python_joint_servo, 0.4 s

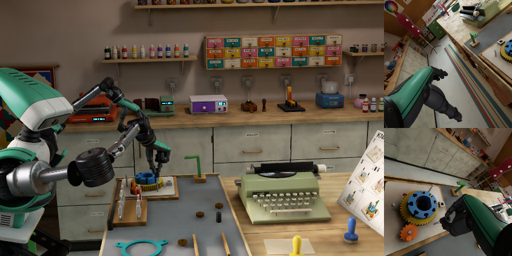R joints 116 26 -86 98 87 -64 26, 518 73 119, 0 0 -100, 64 77 1, 4, tips 15 34 124, 16 60 125, 7 45 63, -10 43 55, -22 42 51. L joints 113 99 -63 115 94 -88 17, 418 431 200, 0 -1 -100, -100 0 0, 96, tips 15 12 123, 21 -106 124, 4 -106 125, -13 -107 122, -28 -104 102. Torso joints 168. Base. Camera 527 -1713 701, 7 97 -23, 100 -8 -2
right.servo_j([2.026, 0.446, -1.504, 1.707, 1.526, -1.110, 0.459])
right.gripper.move(0.004)
right.move_thumb(0.015, 0.034, 0.124)
right.move_index(0.016, 0.060, 0.125)
right.move_middle(0.007, 0.045, 0.063)
right.move_ring(-0.010, 0.043, 0.055)
right.move_little(-0.022, 0.042, 0.051)
left.servo_j([1.969, 1.730, -1.103, 2.006, 1.644, -1.540, 0.298])
left.gripper.move(0.096)
left.move_thumb(0.015, 0.012, 0.123)
left.move_index(0.021, -0.106, 0.124)
left.move_middle(0.004, -0.106, 0.125)
left.move_ring(-0.013, -0.107, 0.122)
left.move_little(-0.028, -0.104, 0.102)
torso.move(0.168)
base.move(0.000, 0.000, 0.000)

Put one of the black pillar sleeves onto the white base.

right.servo_j([2.017, 0.463, -1.514, 1.745, 1.483, -1.083, 0.484])
right.gripper.move(0.000)
right.move_thumb(0.016, 0.047, 0.119)
right.move_index(0.018, 0.048, 0.121)
right.move_middle(0.006, 0.045, 0.063)
right.move_ring(-0.010, 0.044, 0.055)
right.move_little(-0.021, 0.042, 0.051)
